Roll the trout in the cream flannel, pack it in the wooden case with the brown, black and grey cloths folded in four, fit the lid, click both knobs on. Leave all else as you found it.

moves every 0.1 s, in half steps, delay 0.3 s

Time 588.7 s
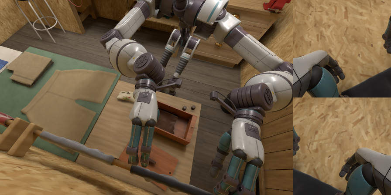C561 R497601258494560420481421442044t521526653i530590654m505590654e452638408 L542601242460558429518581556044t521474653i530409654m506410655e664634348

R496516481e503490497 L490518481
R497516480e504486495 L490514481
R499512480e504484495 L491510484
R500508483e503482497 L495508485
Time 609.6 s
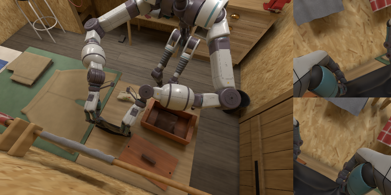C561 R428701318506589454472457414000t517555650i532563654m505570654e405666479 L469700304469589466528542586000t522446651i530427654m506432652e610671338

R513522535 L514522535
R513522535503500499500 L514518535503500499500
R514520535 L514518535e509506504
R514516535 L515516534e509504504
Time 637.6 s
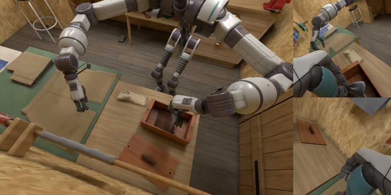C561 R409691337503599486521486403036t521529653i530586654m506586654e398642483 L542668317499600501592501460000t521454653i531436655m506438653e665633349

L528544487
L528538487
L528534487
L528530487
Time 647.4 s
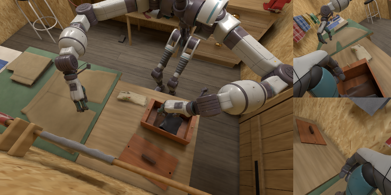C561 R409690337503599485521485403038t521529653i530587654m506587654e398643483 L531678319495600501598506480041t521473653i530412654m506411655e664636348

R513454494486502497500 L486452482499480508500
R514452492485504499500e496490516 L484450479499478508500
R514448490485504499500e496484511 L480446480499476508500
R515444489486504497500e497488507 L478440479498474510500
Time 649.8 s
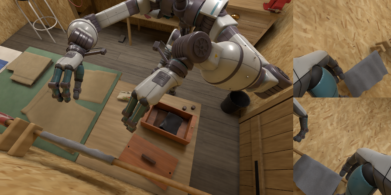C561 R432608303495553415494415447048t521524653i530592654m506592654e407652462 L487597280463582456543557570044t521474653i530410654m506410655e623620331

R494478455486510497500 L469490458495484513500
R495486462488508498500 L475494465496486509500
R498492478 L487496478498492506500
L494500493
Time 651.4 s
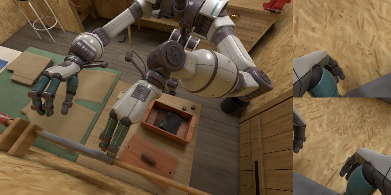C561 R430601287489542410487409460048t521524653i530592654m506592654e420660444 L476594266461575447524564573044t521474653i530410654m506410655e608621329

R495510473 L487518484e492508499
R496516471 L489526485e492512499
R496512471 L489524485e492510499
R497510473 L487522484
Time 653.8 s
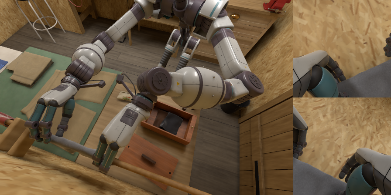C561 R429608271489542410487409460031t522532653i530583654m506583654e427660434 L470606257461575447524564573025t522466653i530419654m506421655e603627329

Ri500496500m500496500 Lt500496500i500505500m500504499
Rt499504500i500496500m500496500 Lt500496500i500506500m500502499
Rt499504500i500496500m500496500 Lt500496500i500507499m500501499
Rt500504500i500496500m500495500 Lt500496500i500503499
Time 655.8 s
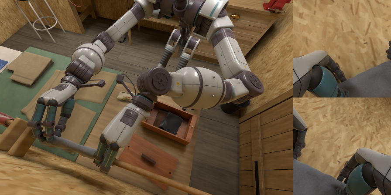C561 R429608272489542410487409460015t521539654i530574656m506574656e427660434 L470606257461575447524564573014t521457654i530423656m505423655e603627329

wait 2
R500504500 L501500503
R501504503 L500498504
R500502504 L500496504
R500502504 L500496506
R502500505 L502494507
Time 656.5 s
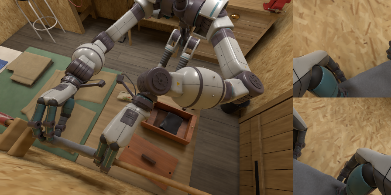C561 R429608272489542410487409460014t521540654i530574656m506575656e427660434 L470606257461575447524564573014t521457654i530423656m505423655e603627329

R502500507 L501492509
R502500507 L503490510
R502500507m500493497
R502500507 L503490510t501492498
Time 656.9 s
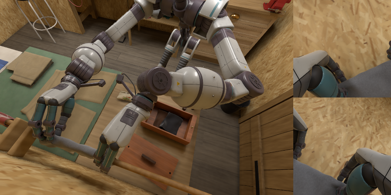C561 R429607273489542410487409460012t521541653i530573656m506575656e427660435 L470606257461575447524564573014t521457654i530422656m505423656e603626328

L502490511
R500502504e496498505 L502490511
R500502504i500498499e496498505 L502494507
R499502504e497500503
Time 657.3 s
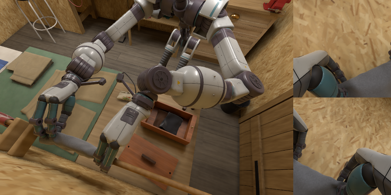C561 R429607274489542410487409460004t522546652i530568654m506573655e426660435 L470605258461575447524564573014t521456653i530423656m505421656e603626329

R499502502e497500503 L500502500
R501500503e499502504 L500502500
Re499500502 L499500502
R501500503 L501500503
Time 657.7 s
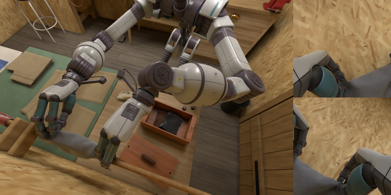C561 R430607275489542410487409460001t522547652i530567654m506570654e426660436 L470603260461575447524564573003t522450652i530430654m506425655e604626329

R501498503 L501498503
R500498504 L501498503
R500498504 L501498503
R501498503
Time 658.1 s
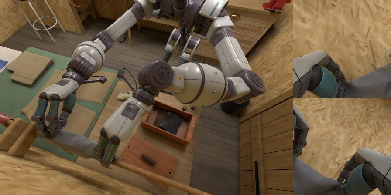C561 R430606276489542410487409460000t522547652i530567654m506568654e425660437 L471603260461575447524564573001t522450652i530430654m506426654e604625329

L500498500
hold
hold
hold
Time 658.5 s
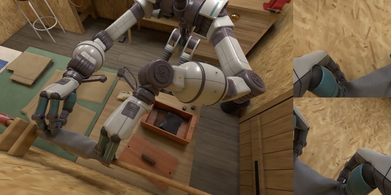C561 R430606276489542410487409460000t522547652i530567654m506568654e425660437 L471602260461575447524564573001t522450652i530430654m506427654e604625329

hold
hold
hold
hold
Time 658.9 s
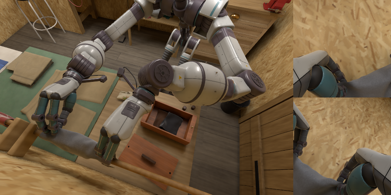C561 R430606276489542410487409460000t522547652i530567654m506568654e425660437 L471602260461575447524564573001t522450652i530430654m506428654e604625329

hold
hold
hold
hold
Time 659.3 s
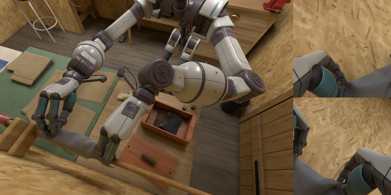C561 R430606276489542410487409460000t522547652i530567654m506568654e425660437 L471602260461575447524564573001t522450652i530430654m506428654e604625329

hold
Rt500504499i500497499m500498499 Lt500496499i500503499
Rt501513496i499492497m500496498 Lt501488496i499508497m500504499
Rt502522491i499485494m500493497 Lt501486495i499510496m500505498
Rt503524490i499484493m500493497 Lt501488496i500509497
Ri500483493 L500502500t501493498i500506498m500503499
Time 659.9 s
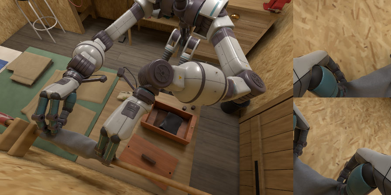C561 R430606276489542410487409460000t522548652i530567654m506568653e425660437 L471602260461575447524564573000t522449652i530430654m506428654e604625329

Rt503524490m501495498 Lt500497499i500503499m500501500
Lt500499500i500502499
Rm501495498
Rt502524490i497483493
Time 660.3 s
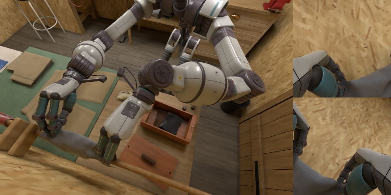C561 R430606276489542410487409460000t522549652i531567654m506563652e425660437 L471602261461575447524564573000t522449652i530430654m505428654e604625329

R500500500 L500502500
R503492508503500499500i498482493 L502494507
R504480517507500498500t503525490i499482492 L504486517
R506472524510500497500m500495498 L508478524497500501500
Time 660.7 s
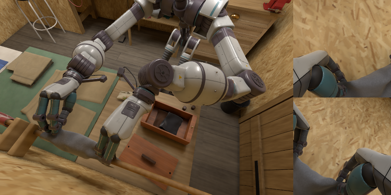C561 R430606276489542410487409460000t522549652i530567654m506563652e425660437 L471602261461575447524564573000t522449652i530430654m505428654e604625329

R509472527510500497500i498482492 L510478530t500497499i500504500e513488500
R510478530510500497500m500494497 L510482531i499504499e515488501
R510482531510500495500i500481492 L510486531500500500500t500495498i499505498m501501499e508492501
R511490534512500496500 L510494536t501493498i500505498m501502499e515498501
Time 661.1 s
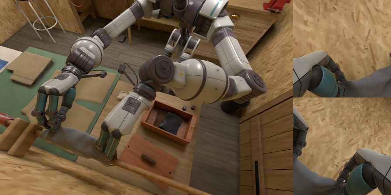C561 R431602280490546412486412455000t521549652i530567654m506563652e421654440 L472599264461574446523565572000t522449652i530430654m505429654e606624329

R512496537514498497500 L510500540i500506498e513502500
R513498544515498495500t503526489 L515502546498500499500t501492498i500507498m500502500e515500501
R514498552515500495500 L516502555498498499500t501491497e515500501
R515500557515500495500 L516506559t501490496i500508497m500503499e515500501
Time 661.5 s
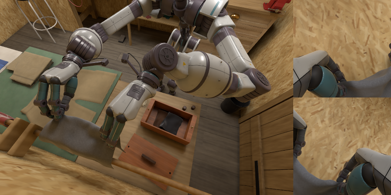C561 R433599287491553416483416448000t522550652i532567654m506563652e416649445 L474597272461574446523565572000t522449652i530430654m506430653e608623329

R515504557515498493500e473476537 L513508561t501489496i499509497e515500501
R513504552517498494500 L513508556499500497500t501488496i499510497m500503499
R510506547517498494500 L511512551t501487496m500503499
R505508532517498494500 L506516536t502486495i500511496
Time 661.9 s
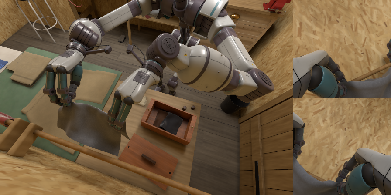C561 R437600301494563423480423439000t522550652i533567654m506562652e411645452 L478598286461573444522566571000t522449652i530431654m506431653e612623329

R499510519515498493500 L499516521t502484494i500512495m500504498
R494520511512500496500 L493524512505500498500i500513495
R489532507510500497500 L488536508t502485495i499512496
R486544508507500498500 L485546507505498498500t501490496i499509497m500502499e490514498
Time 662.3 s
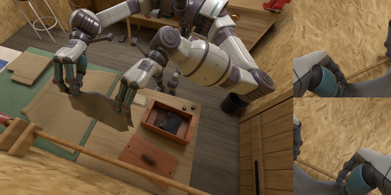C561 R438602309498572431477432430000t522550652i533567654m506562652e407641456 L480601294462573444523567571000t522449652i530431654m506431653e613625329

R485554507505500498500 L485554507508498497500e492512499
R482564508505500498500 L482560508507500498500t501489496e494520500
R480566507507500498500 L482566508505500498500e494526500
R481574506507500498500 L483574506505500498500e489532500
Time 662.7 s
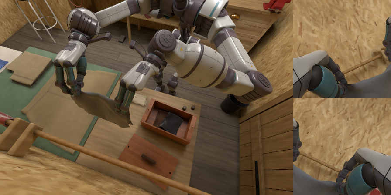C561 R436610310499576434476436427000t522550652i533567654m506562652e406645460 L477609296463576446523564574000t522449652i530431655m506432653e611628329

R481572506505500498500 L481570506505500498500e489530500
R481574506505500498500 L483572506507500498500e491530501
R483566504505500498500 L485566507507500498500e493528502
R486562503505500498500 L486562503e495528502
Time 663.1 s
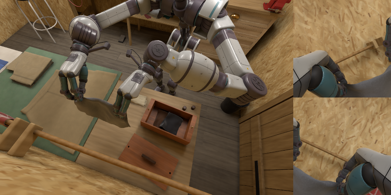C561 R432627312500579438475440424000t522550652i533567654m506562652e405651465 L473626298464579450525559577000t521449652i530431655m506432653e609634329

R487558500505500498500 L487558500503500499500e495524502
R488558493504500500500 L488558493504500500500
R485556488504500500500 L487556489504500500500
R484554485e504512501 L486554486504500500500
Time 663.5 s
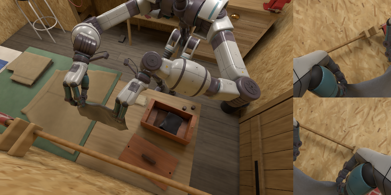C561 R429639313501581441474443422000t522550652i533567654m506562652e405657469 L470638298465581453525557578000t521449652i530431655m506432653e608640330

R483552483503500499500 L485552484503500499500
R484552481504500500500 L486552482503500499500
R486552480 L486552482503500499500e493514502
R486548480503500499500 L486548480503500499500
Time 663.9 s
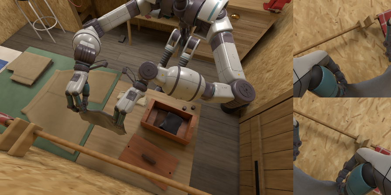C561 R425653310502582443474446420000t522550652i533567654m506562652e406660469 L466652295466583455525554580000t521449652i530431655m506432653e606645330

R486546480503500499500 L486546480503500499500t501487496i500510497
R486544480503500499500 L488546481503500499500t501489497i500509497
R489544483503500499500 L490544481502500501500
R491542484503500499500 L491542484502500501500t501489496
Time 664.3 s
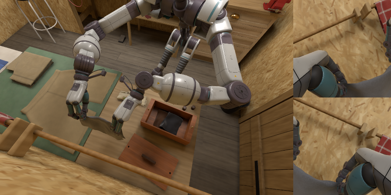C561 R422663306502584445474448419000t522550652i533567654m506562652e409664466 L463662292467584457526552581000t521449652i530431655m506432653e604649331

R492542486 L492542486503500499500m500503500e497512503
R494540487 L493538489e497508501
R493536489e507508494 L495536490t501488496m500503499e497512501
R495534490 L495536490
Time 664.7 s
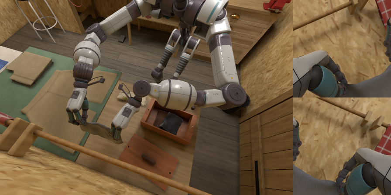C561 R420672302503585447474450418000t522550652i533567654m506562652e411667464 L461672288467585459526550582000t522449653i530431655m506431653e602653332

R493530489 L495532490
R497534492 L497534492
R497528492 L497528492
R496518494 L498516495
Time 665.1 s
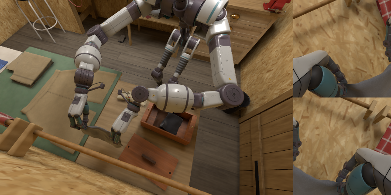C561 R419681299503585447474450418000t522550652i533567654m506562652e412669463 L460681285468585459527550583000t522449653i530431655m506432654e601656333

hold
hold
L502500501
hold
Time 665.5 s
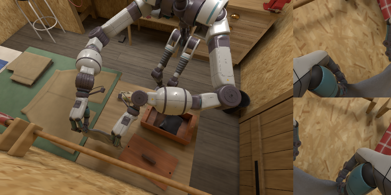C561 R418685298503585447474450418000t522550652i533567654m506562652e413671462 L459684284468585459526550583000t522449653i530431655m506432654e601658333

hold
hold
hold
hold
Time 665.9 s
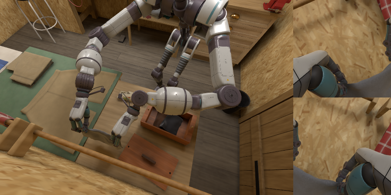C561 R418685298503585447474450418000t522550652i533567654m506562652e413671462 L459685284467585459526550583000t522449653i530431655m506432654e601658333

hold
hold
hold
hold
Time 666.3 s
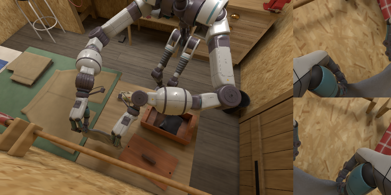C561 R418685298503585447474450418000t522550652i533567654m506562652e413671462 L459684284467585459526550583000t522449653i530431655m506432654e601658333

hold
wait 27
R499512502 L500512500
R499526504 L501526503e504506501
R498534506 L503532503
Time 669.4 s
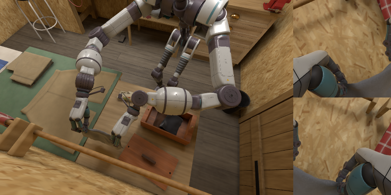C561 R418685298503585447474450418000t522550652i533567654m506562652e413671462 L459685284467585459526550583000t522449653i530431655m506432654e601658333

R498532506 L504530506
R501530509 L505530508
R503526514 L508528512
R509524522 L511524521
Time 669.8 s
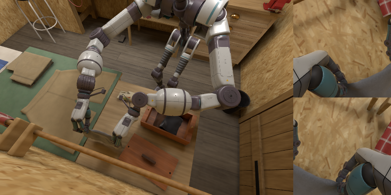C561 R418692299503585447474450418000t522550652i533567654m506562652e414674464 L460691284467585459526550583000t522449653i530431655m506432654e602661334

R512522530e496514528 L512520530e514508503
R516518536e494512534 L516516538e516506504
R519514539503500499500 L519514539502500501500e518508504
R521514542 L521514542e518508503
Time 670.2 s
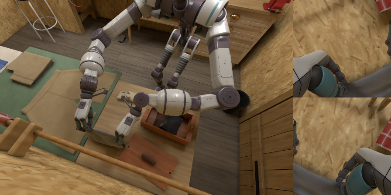C561 R419697304503585447474450418000t522550652i533567654m506562652e414678468 L462696289467585459527550583000t522449653i530431655m506432654e604664335

R521512542503500499500 L519512541503500499500t501485495i499511496m501503499
R521512542504500500500 L520512544505500498500t501487495
R521508542504500500500 L520508544505500498500t502484494i499512495m500504498
R521514542505500498500 L521512542t501488496i499510497m500503499
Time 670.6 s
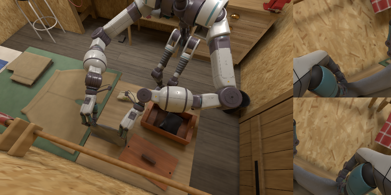C561 R423700313503585448473451417000t522550652i533567654m506562652e413681477 L466699298467586460526549583000t522449653i530431655m506432654e608665336

R521514542 L519514541503500499500e511504504
R519518541504498500500 L517518541505500498500e509502504
R515520540504500500500 L515518540t502486495i500511496e509506504
R516522538505500498500 L515522540503500497500t501487496i500510496
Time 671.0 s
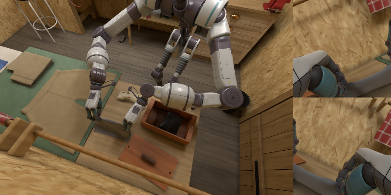C561 R429703323504587451473453416000t522550652i533567654m506562652e412684484 L471702309468587463527546584000t521449653i529431655m506432654e611667337

R516520536 L516520538505500498500
R514520535503500497500 L514518535
R515522534505500498500 L513520533504500500500
R514518531 L514518531505500498500e506506502
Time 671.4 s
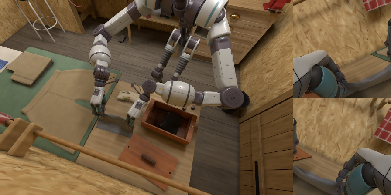C561 R432708332505588453472456415000t522550652i533567654m506562652e411686492 L474707317469588465527543586000t522449653i530431655m506432654e613669338

R513520528504498500500e495498524 L513518528e504504501
R512518526504498500500e495494519 L511518528503500499500e503506503
R510516525505500498500 L510516525503500499500
R509516522 L509516522503500497500
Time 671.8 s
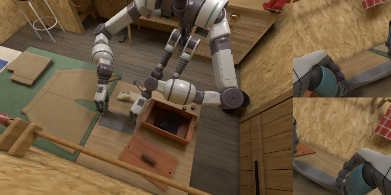C561 R435712339505589456472459413000t522550652i533567654m506562652e411687497 L477711324469589467528541587000t522449653i530431655m506432654e615672339

R508512518 L508512518
R505508510 L505508510503500499500
hold
hold
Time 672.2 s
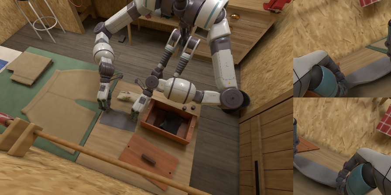C561 R436715343506590457472460413000t522550652i533567654m506562652e411687501 L479714329471590469528539587000t522449653i530431655m506432654e616673340

hold
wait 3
Rt502517493i497488495m500500499 Lt501494497i500505497m500499499
R500498500t500497499i497506499m500514502 Lt500510500i500492500m500487501
Rt499479501i498519500m500518502 Lt500524501i500481500m500480501
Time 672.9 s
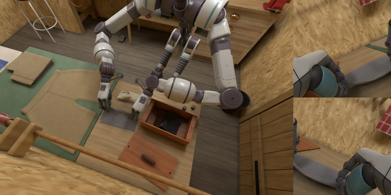C561 R437715343506590457472460413000t522550652i533567654m506562652e411687502 L479714329471591470528539588000t522449653i530431655m506432654e616673340

Rt500475502i499521500m500524502 Lt500526501i500479500m500480501
Rt500479502i500518501m500517501 Li500486500
Rt500491500i500508500
Rt500498500i500502500m500503500
